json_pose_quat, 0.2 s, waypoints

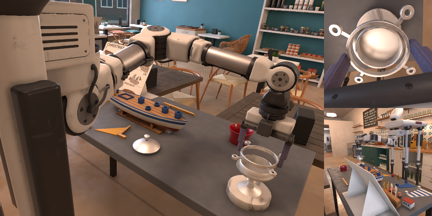R 637 -289 146, 0 0 -100, -2 -100 0, 100. Base. Camera 22 -380 502, 75 53 -40, 61 -79 8
{"arm": {"position": [0.637, -0.289, 0.146], "rotation": [0.001, -1.000, 0.008, -0.001], "gripper": 0.100}, "base": [0.000, 0.000, 0.000]}

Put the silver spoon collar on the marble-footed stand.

{"arm": {"position": [0.631, -0.289, 0.137], "rotation": [0.006, -1.000, 0.009, -0.004], "gripper": 0.091}}
